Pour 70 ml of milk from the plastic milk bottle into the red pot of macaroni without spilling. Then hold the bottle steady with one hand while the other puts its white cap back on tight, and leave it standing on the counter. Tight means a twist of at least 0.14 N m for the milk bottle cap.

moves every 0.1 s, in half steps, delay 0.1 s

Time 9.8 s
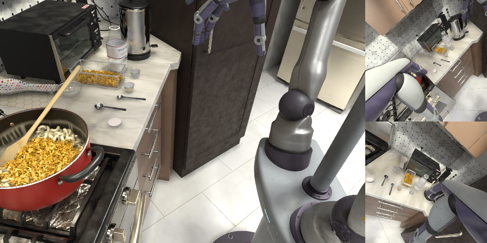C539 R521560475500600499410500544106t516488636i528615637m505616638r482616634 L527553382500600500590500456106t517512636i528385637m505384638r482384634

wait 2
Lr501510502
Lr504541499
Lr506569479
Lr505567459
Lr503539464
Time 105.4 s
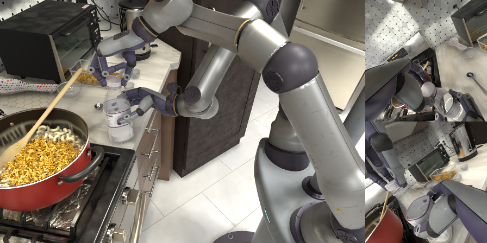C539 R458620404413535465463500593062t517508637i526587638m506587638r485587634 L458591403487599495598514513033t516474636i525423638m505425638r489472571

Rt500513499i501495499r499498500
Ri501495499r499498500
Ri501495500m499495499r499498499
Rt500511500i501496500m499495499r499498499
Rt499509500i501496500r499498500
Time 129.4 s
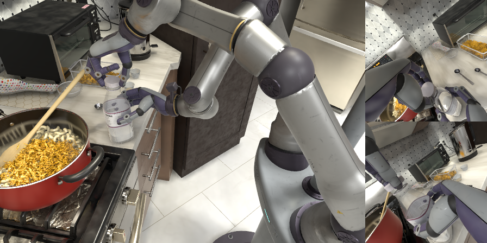C539 R458620404413535465463500593062t517509637i526587638m505587638r485587634 L457591403497600501599503485033t517475637i525424637m506426637r489472571

Rt499516499i500493500m499494499r499498500 L500502500500510500500
Rt499517499i500492500r499498500 L500504500500510498500
Rt499516499i500493500r499498500 L498502500500510498500
Rt499515499i501494499r499498500 L498502500500510500500
Rt499513499i501495499m499495499r499498500 L500502500500510500500
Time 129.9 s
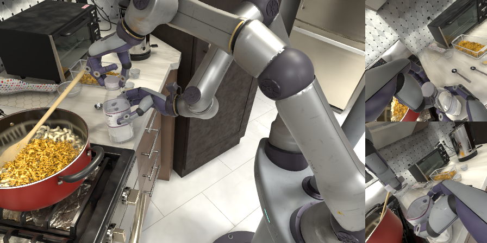C539 R458620404413535465463501593061t517509637i526587638m506587638r485587634 L457591403497600501597503476033t518475637i525424637m506426637r489472571

Rt499512499i501495499r499498500 L500502500500510500500t499477495
Rt499511499i501496499r499498500 L500504500500510500500
Ri501496500r499498500 L500502500500510500500
Rt499510500i501496500m499496499r499498500 L498502500500512500500t497477494m500507498
Ri501496500r499498500 L498504500500512500500
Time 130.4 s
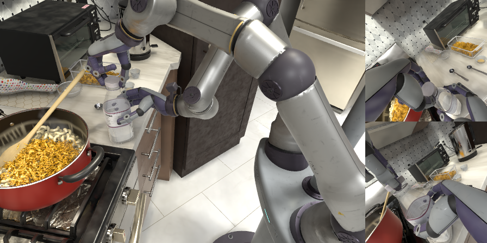C539 R458620404413535466463500593062t518509637i526587638m505587637r485587634 L457591403497600501594503467033t519475637i525424637m505427637r489472571

Ri501496500r499498500 L500504500500510500500
Rt499513499i501495499r499498500 L500502500500510500500t495477494
Rt499517498i501493499m499494499r499498500 L498502500498512500500
Rt499518498i501492499r499498500 L498502500500512500500
Rt498517499i501493500r499498500 L500502500500512500500t493477494
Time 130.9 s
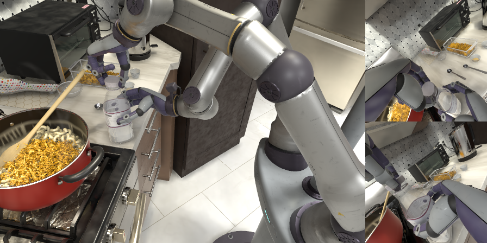C539 R458620404413535466464500593061t518509637i526587638m506587637r485586634 L457591403498600501591503459033t520475637i525424637m506427637r489472571

Rt498514499i501494500m499495499r499498500 L500502498500512500500
Rt498510500i501496500m499496500r499498500 L498502500500512500500
Rt498508500i501497500r499498500 L498502500500512500500
Ri501498500m500497500r499499500 L500504500498512500500t491477494
Rt498511500i501496500r499499500 L500504500498512500500
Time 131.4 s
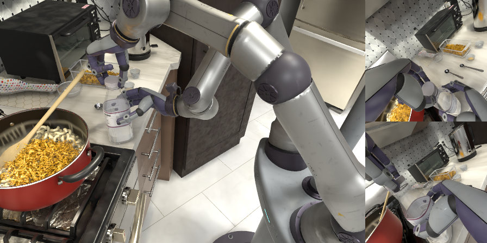C539 R458620404413535466464500593063t518507637i526587638m506586638r485585634 L457591403498600501587502451033t519474637i525424637m505426638r489472571

Rt498516499i500494499m499496499r500497499 L500502500500510500500
Rt498519498i500492499m499495499 L500502500500508500500
Rt498520498i500492499
Ri500492499 L500502500500506498500
Rt498517499i500493500 Lt492478493i500513497m500508497
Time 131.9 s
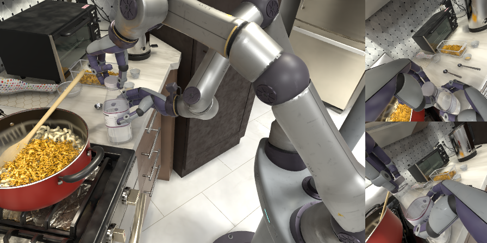C539 R458620404413535466464500593061t518508637i526586638m505586637r485584634 L457591403498600501585502447033t518474637i525424637m505426638r489472571

Rt498514499i501495500 L500504500500506500500
Rt498512500i501496500m499497500r500499500 L500504500500510500500
Rt497511500i501496500 L500504500500512500500
Rt497510500i501497500 L500504500498512500500
Rt498513499i501495499 L500504500498512500500
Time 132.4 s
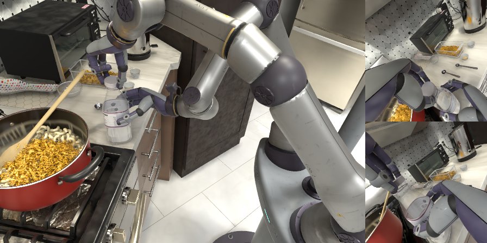C539 R458620404413535466464500593063t517508637i526587638m506586638r485584634 L457591403498600501581502442033t518474637i525423637m506426638r489472571

Rt498518498i500492499m499495499 L500504500500512498500t491478493
Rt498520498i500491499 L500504498500512498500
Ri500491499
Rt498517499i500492500 L500504500500506500500
Rt498515499i501494500m499496499
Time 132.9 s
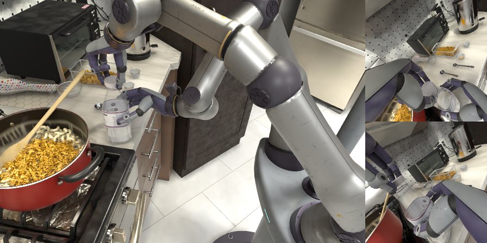C539 R458620404413535466464500593061t517508637i526587638m505586638r485584634 L457591403498600501578502437033t518474637i525423637m505426638r489472571

Rt498513499i501495500
Rt497511499i501495499m499497499
Ri501496499
Rt497510500i501496500
Rt498512500i501495500
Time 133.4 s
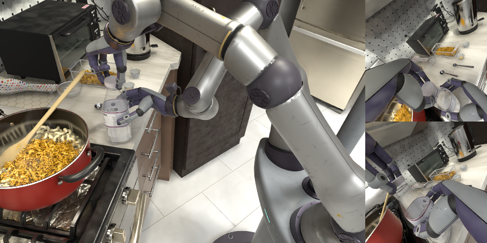C539 R458620404412535466464500593063t517508637i526587638m506586637r485583634 L457591403498600501578502437033t518474637i525423637m506426638r489472571

Rt498515499i501494500
Rt498519498i500492499m499495499
Rt498521498i500490499r500499500
Ri500490499
Rt498518498i500491499
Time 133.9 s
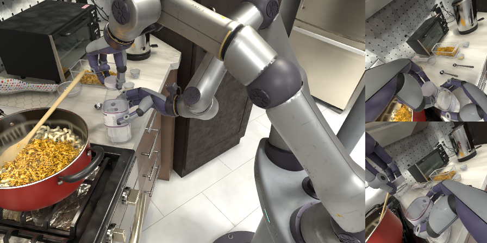C539 R458620404413535466464500593061t517509637i526587638m506586637r485584634 L457591403498600501578502437033t518474637i525423637m505426638r489472571

Rt498516499i501493500
Rt498514499i501494500m499496500
Rt498512500i501495500m499497500
Rt497511500i501495500
Rt497510500i501495500
